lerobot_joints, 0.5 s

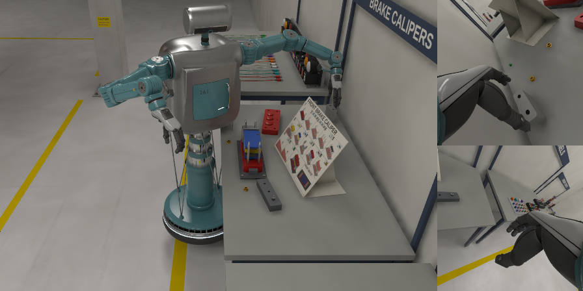R joints 92 62 -60 86 78 -78 11, 578 -392 318, 0 0 -100, 98 17 0, 59, tips 15 10 125, 24 84 125, 6 84 125. L joints 84 105 -102 62 145 -63 -88, 264 692 124, 0 0 -100, -91 42 0, 96, tips 15 11 123, 24 -105 125, 6 -105 125. Torso joints 300. Base. Camera 1712 -849 1074, -74 42 -53, 49 87 1
{"right_j1.pos": 92.4, "right_j2.pos": 62.0, "right_j3.pos": -60.4, "right_j4.pos": 85.7, "right_j5.pos": 78.1, "right_j6.pos": -78.4, "right_j7.pos": 11.3, "right_grip.pos": 62, "right_thumb_x.pos": 15.3, "right_thumb_y.pos": 9.7, "right_thumb_z.pos": 124.5, "right_index_x.pos": 24.0, "right_index_y.pos": 83.9, "right_index_z.pos": 125.2, "right_middle_x.pos": 6.1, "right_middle_y.pos": 84.1, "right_middle_z.pos": 125.1, "left_j1.pos": 83.9, "left_j2.pos": 105.4, "left_j3.pos": -101.6, "left_j4.pos": 62.0, "left_j5.pos": 145.3, "left_j6.pos": -63.1, "left_j7.pos": -87.6, "left_grip.pos": 100, "left_thumb_x.pos": 14.8, "left_thumb_y.pos": 11.3, "left_thumb_z.pos": 123.0, "left_index_x.pos": 23.5, "left_index_y.pos": -104.8, "left_index_z.pos": 124.6, "left_middle_x.pos": 6.4, "left_middle_y.pos": -105.2, "left_middle_z.pos": 125.2, "t1.pos": 300.4, "forward.pos": 0.0, "left.pos": 0.0, "turn_left.pos": 0.0}

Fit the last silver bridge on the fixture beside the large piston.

{"right_j1.pos": 92.4, "right_j2.pos": 61.9, "right_j3.pos": -60.4, "right_j4.pos": 85.7, "right_j5.pos": 78.1, "right_j6.pos": -78.4, "right_j7.pos": 11.3, "right_grip.pos": 61, "right_thumb_x.pos": 15.3, "right_thumb_y.pos": 10.4, "right_thumb_z.pos": 124.7, "right_index_x.pos": 24.0, "right_index_y.pos": 83.7, "right_index_z.pos": 125.2, "right_middle_x.pos": 6.6, "right_middle_y.pos": 84.1, "right_middle_z.pos": 125.1, "left_j1.pos": 85.2, "left_j2.pos": 103.2, "left_j3.pos": -108.4, "left_j4.pos": 59.7, "left_j5.pos": 150.3, "left_j6.pos": -60.4, "left_j7.pos": -91.7, "left_grip.pos": 100, "left_thumb_x.pos": 15.7, "left_thumb_y.pos": 11.4, "left_thumb_z.pos": 123.0, "left_index_x.pos": 23.5, "left_index_y.pos": -105.5, "left_index_z.pos": 124.7, "left_middle_x.pos": 6.3, "left_middle_y.pos": -105.1, "left_middle_z.pos": 125.2, "t1.pos": 300.3, "forward.pos": 0.0, "left.pos": -0.2, "turn_left.pos": 0.0}
